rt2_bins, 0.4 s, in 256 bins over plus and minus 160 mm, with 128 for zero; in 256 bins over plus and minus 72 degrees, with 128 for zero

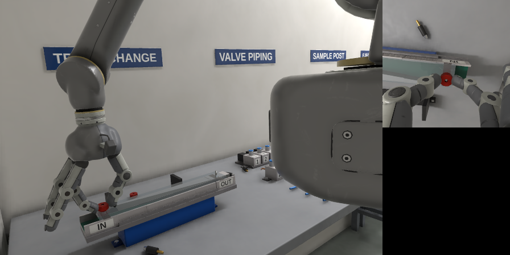R 575 -11 115, 0 0 -100, 39 92 0, 17, tips 0 -21 175, 30 107 171, 0 19 177, -30 103 173. Base. Camera 111 346 361, 51 -84 -17, -86 -51 -7

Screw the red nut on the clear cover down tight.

0 128 128 128 128 128 60 252 128 128 128 128 122 132 128 128 128 128 125 129 128 128 128
